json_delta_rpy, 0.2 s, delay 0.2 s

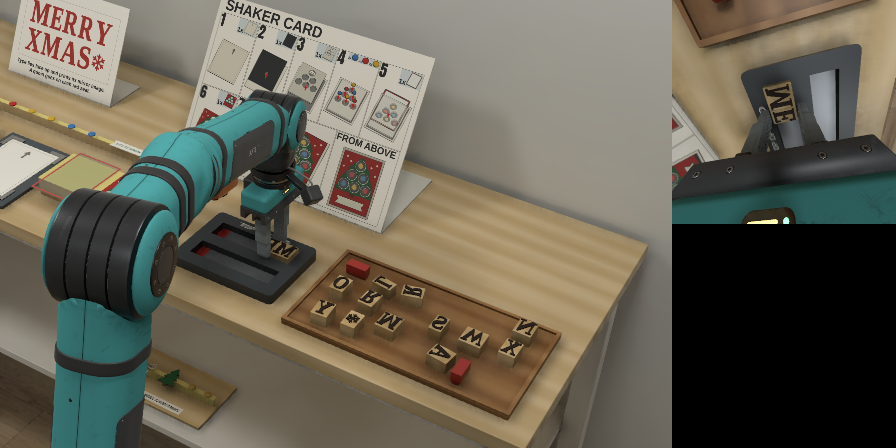R 736 251 835, 0 0 -100, -99 -10 0, 38. Camera -375 -634 1923, 66 46 -59, 59 -81 4

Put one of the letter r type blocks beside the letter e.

{"arm": {"position": {"x": 6.2, "y": -35.1, "z": 11.5}, "rotation": {"roll": 0.0, "pitch": 0.0, "yaw": -10.5}}}
